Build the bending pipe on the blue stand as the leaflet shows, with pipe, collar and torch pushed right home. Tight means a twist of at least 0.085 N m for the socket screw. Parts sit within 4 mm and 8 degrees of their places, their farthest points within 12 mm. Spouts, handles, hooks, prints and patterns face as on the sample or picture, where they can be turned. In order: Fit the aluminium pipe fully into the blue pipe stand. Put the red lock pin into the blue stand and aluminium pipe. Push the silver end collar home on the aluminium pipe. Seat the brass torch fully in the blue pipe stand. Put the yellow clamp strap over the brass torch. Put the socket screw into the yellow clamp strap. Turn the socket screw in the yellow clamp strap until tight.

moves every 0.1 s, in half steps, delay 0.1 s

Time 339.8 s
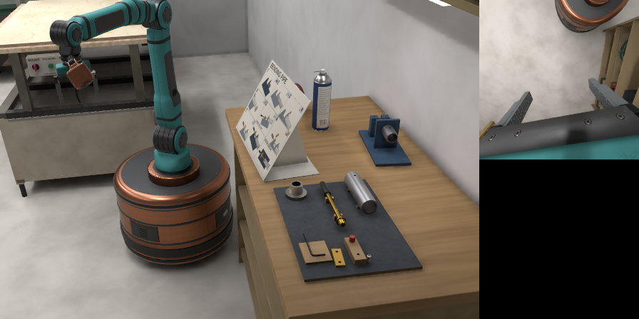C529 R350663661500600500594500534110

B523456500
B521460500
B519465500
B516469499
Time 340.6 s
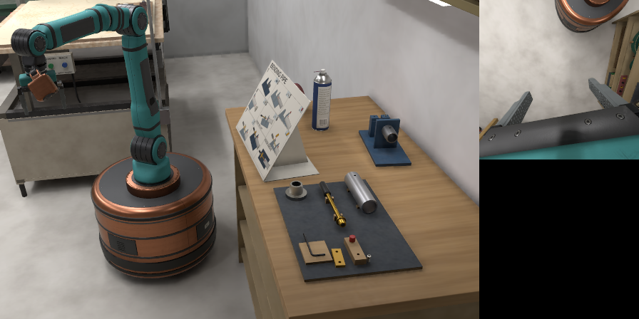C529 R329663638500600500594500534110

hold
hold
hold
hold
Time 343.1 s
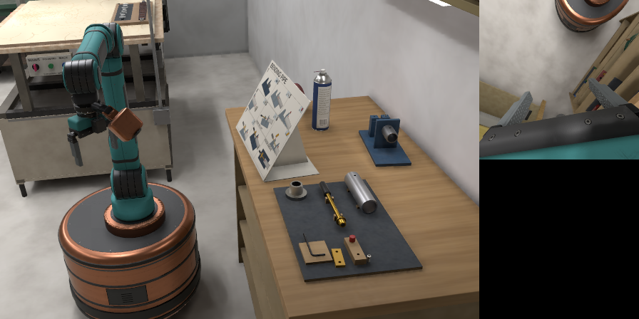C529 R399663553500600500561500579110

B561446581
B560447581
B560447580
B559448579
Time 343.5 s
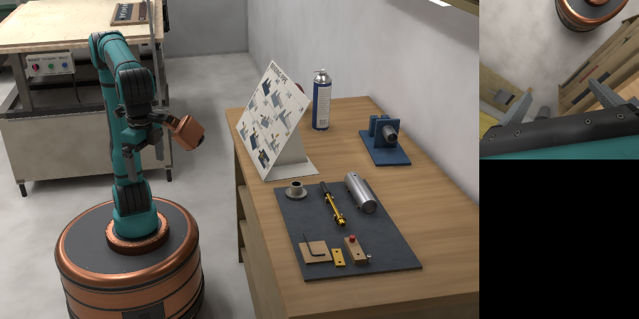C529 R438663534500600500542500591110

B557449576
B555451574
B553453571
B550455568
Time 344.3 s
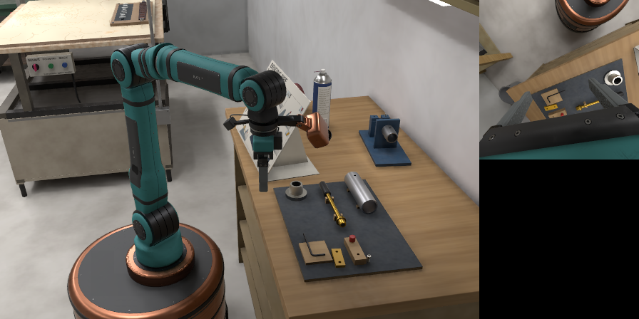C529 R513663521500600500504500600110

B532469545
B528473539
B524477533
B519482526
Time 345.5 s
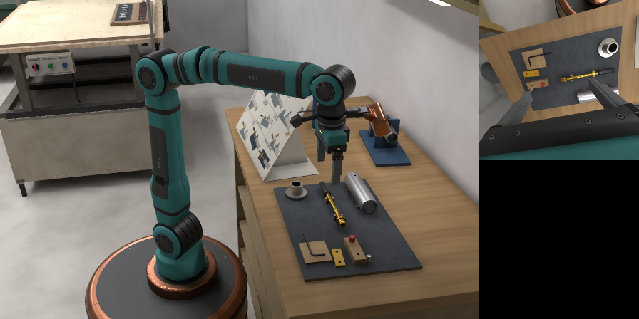C529 R550663527500600500484500599110

R515506523500506500500
R530514543500514500500
R542522555500526500500
R543524556500536500500
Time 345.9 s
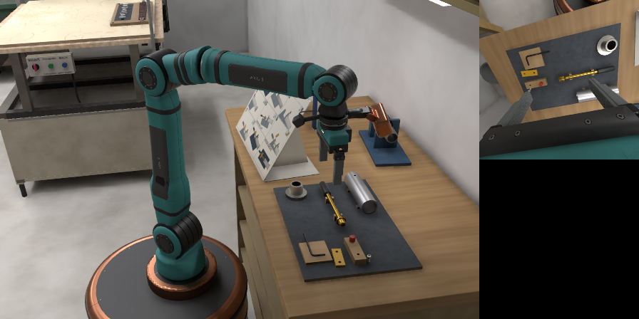C529 R552664529500600500487500599110

R536522549500544498500
R531520543500548498500
R528518539500548498500
R526518537500548500500
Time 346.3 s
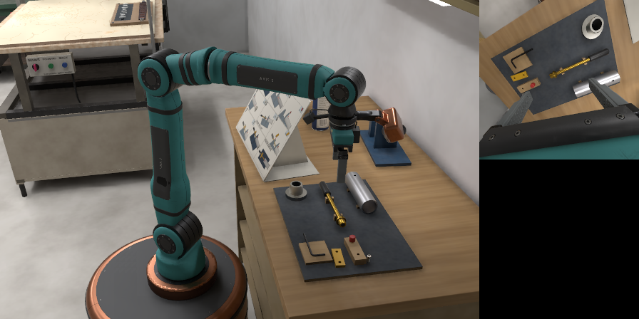C529 R560668538500600500511500599110

R527518538500546500500
R526518537500546500500
R527520535500546500500
R526520535500546500460
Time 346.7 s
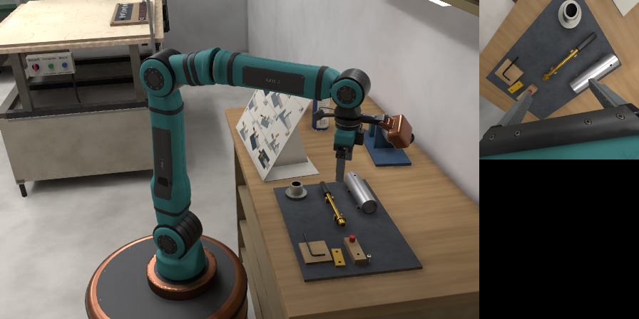C529 R565672544500600500539500592110

R525520536500546500460
R524520537499546498470
R525522536499548498500
R526522535499548498500
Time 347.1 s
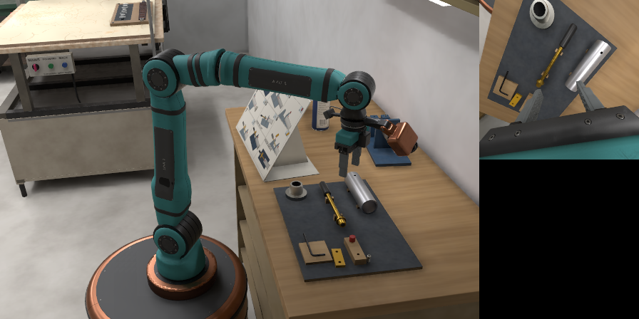C529 R569676550500600500563500578066

R526522536500548500500
R525522534500546500500
R524522534500546500500
R525524534500546500500
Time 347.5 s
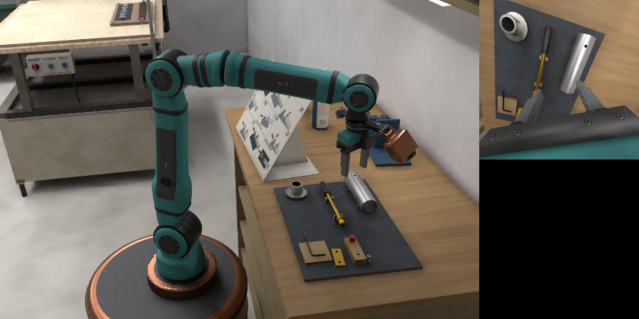C529 R574680556500600500582500557066

R524524535500546500500
R525526535501546498500
R522530531501544498500
R520536528500538500500
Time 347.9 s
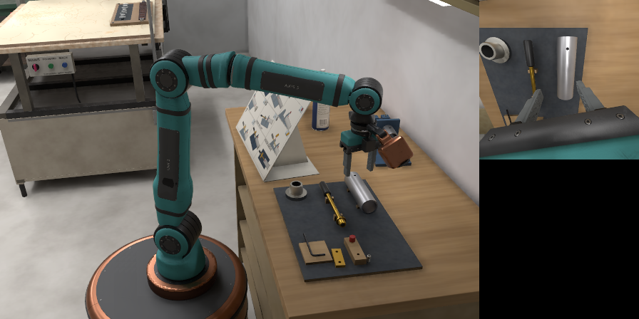C529 R579685561500600500595500531066

R513540520500526500500
R508538512500514500500
R501524506
R498510502500502500500
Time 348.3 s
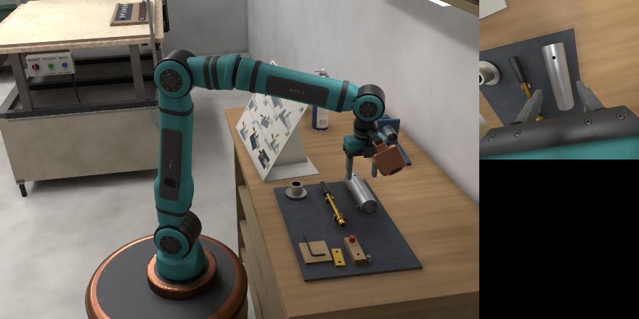C529 R582692565500600500599500513066

hold
hold
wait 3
R498496504
R496494503
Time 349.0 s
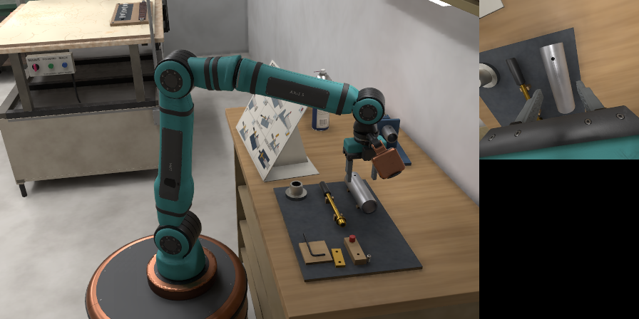C529 R582693565500600500599500513066

hold
hold
hold
hold
R500518502
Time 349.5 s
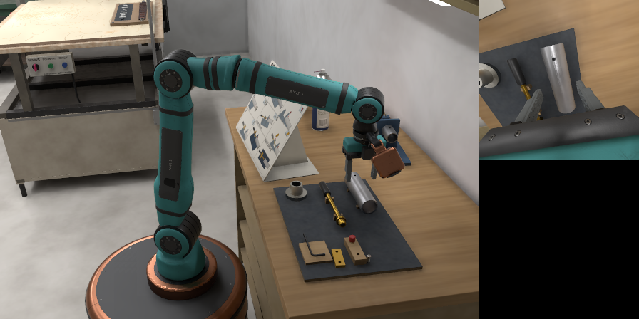C529 R582693565500600500599500513066

R500540500
R500560500
R500564500
R498554500
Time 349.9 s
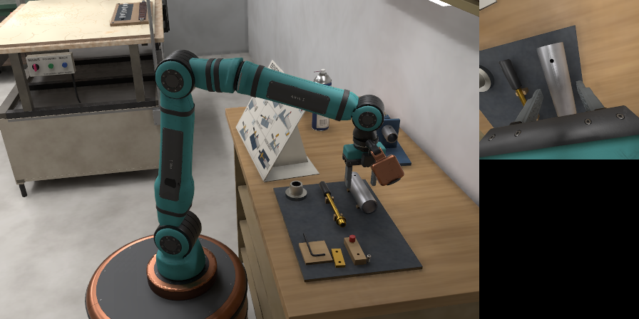C529 R582700565500600500599500513066

R498538500
R498520502
hold
hold
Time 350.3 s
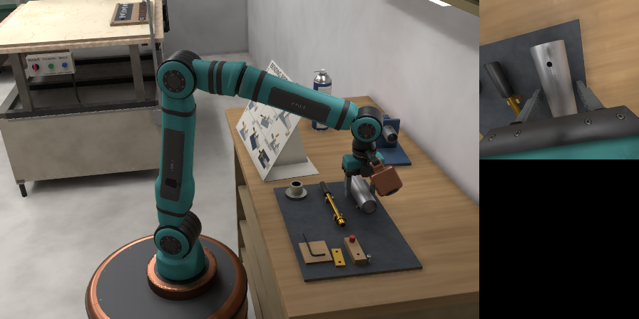C529 R582707565500600500599500513066

hold
R498496500500500500460
R498498500500500500460
R498498500500500500460
R498498502500500500490
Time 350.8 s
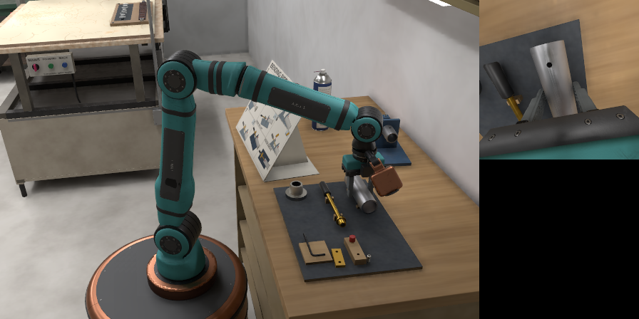C529 R582707565500600500599500513048

R498498502500500500490
R498498502500500500490
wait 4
R503472504
R511448511
R536434533500502498500
R562438554500506498500
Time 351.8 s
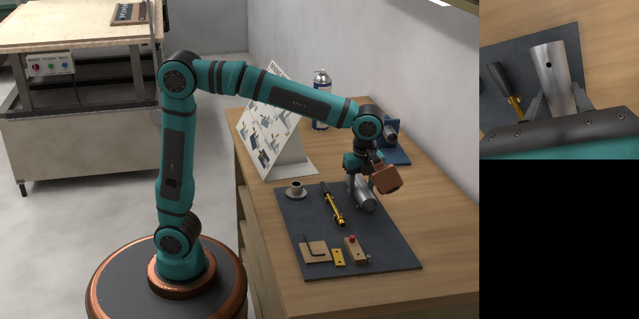C529 R583704566499600500599500513048

R584454573500508500500
R593468581500508500500
R596476584500508500500
R595482583502508500500
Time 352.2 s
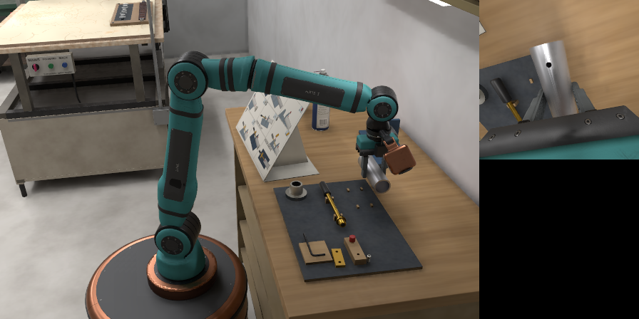C529 R595696576500600500600500509048

R596484584502508500500
R593488582502506500500
R580492582500506498500
R563498575
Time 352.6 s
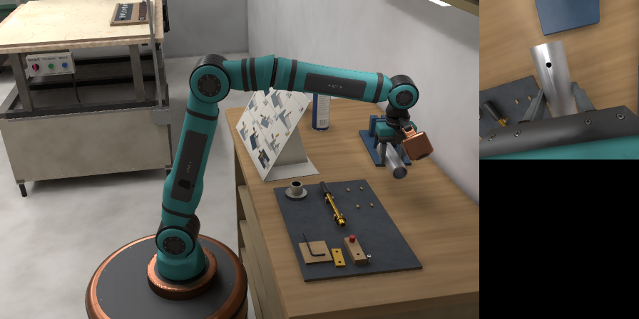C529 R612693590499600500600501504048

R536502563
R515504546502502500500
R503502526
hold
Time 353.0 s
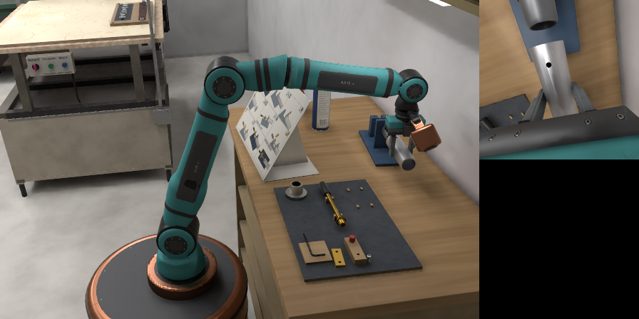C529 R621694602500600500600500502048

hold
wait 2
R498496510
R498496520
R498494524
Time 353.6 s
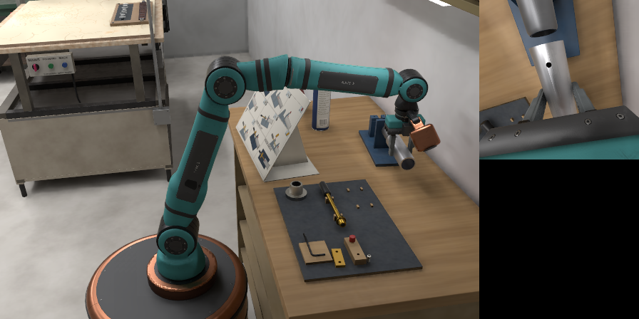C529 R621694603499600501600501502048

R498494522
R498494518
R498496518
R498496520
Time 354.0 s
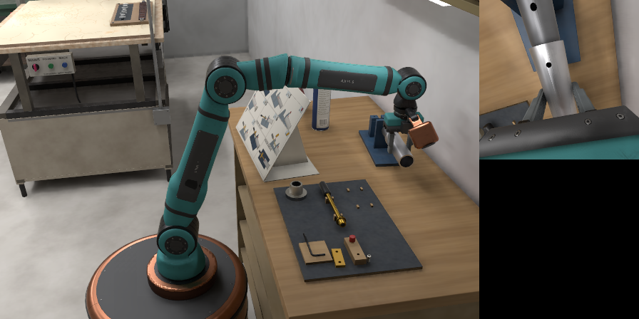C529 R621694607499600501600501502048

R498496526
R498496530
R498496532
R498498526
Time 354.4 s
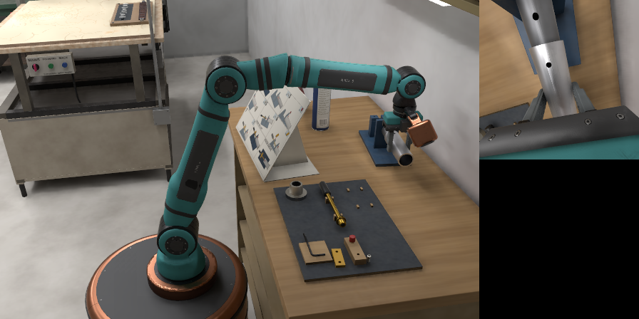C529 R621694609499600500600501502048

R498498520
hold
hold
hold
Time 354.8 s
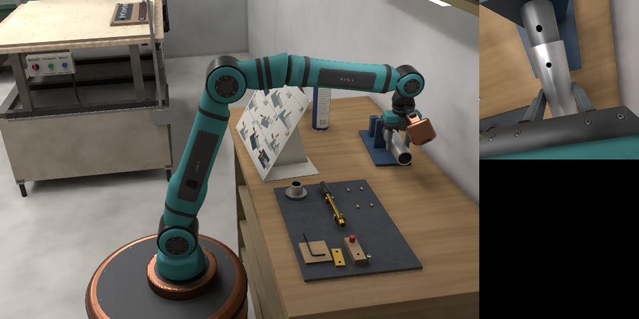C529 R621694612499600500600501502048

hold
R498496518
R498496528
R497496538
R497496542
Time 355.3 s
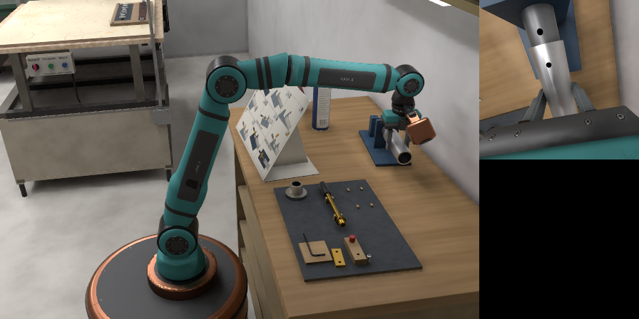C529 R621694613499600500600501502048

R497496542
R497498540502500498500
R497498534
R497496530
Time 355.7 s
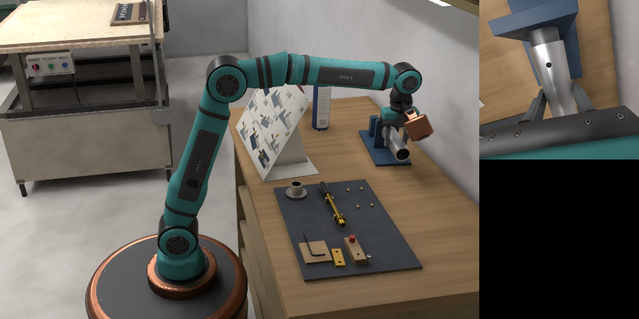C529 R621694618500600500600500502048

R498496526
R498496524
R498496520
hold
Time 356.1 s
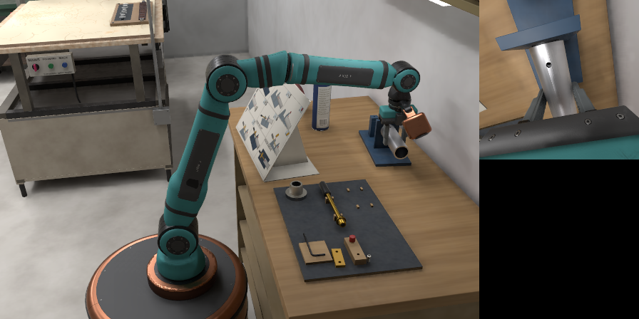C529 R621694621500600500600500502048

R498496506
R498496500
R498496498
hold
hold
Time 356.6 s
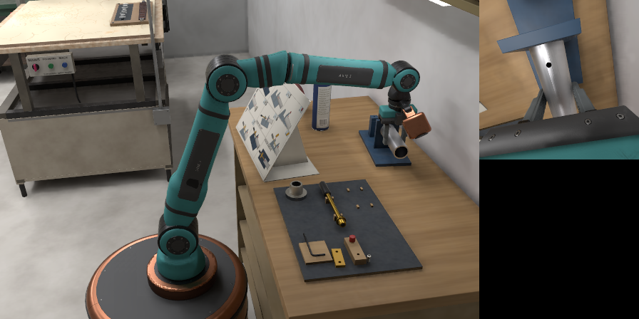C529 R621694622500600500600500502048

R498498502500500500514
hold
hold
hold
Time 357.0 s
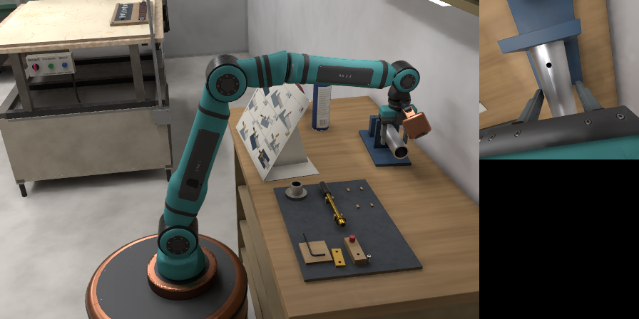C529 R621694622500600500600500502062

R498484500
R498458500
R494432484500494500500
R489422456500486500500
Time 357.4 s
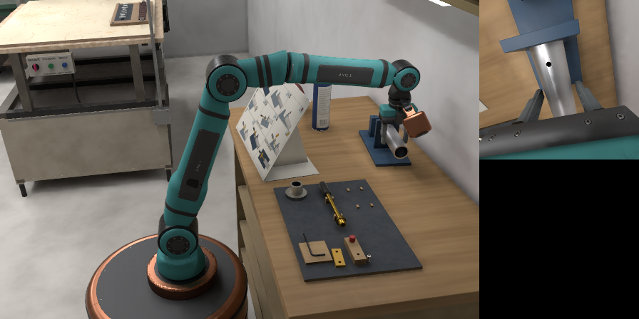C529 R621692621500600500600500502062

R482436420500476500500
R477462393500468500500
R474484377500464500500
R475496371500462500500
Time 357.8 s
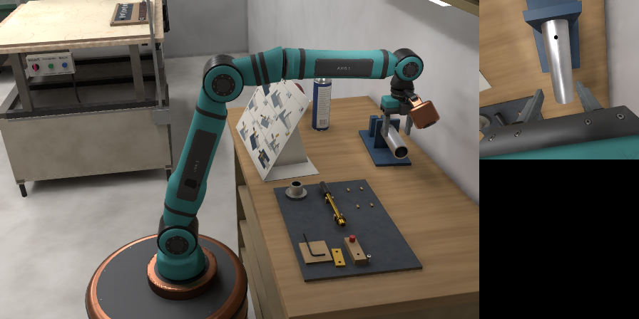C529 R619681611500600500599500513062

R474498371500462500500
R471498371500460500500
R467500372498460499500
R463500372498460499500
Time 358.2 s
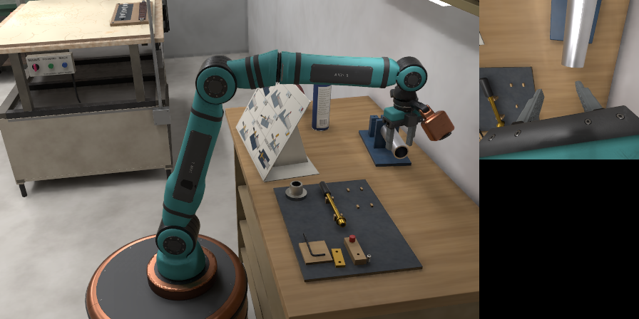C529 R615681588500600501593500536062

R458502375498460499472
R452502377498460499500
R445504382498460499500
R439504384498460499500
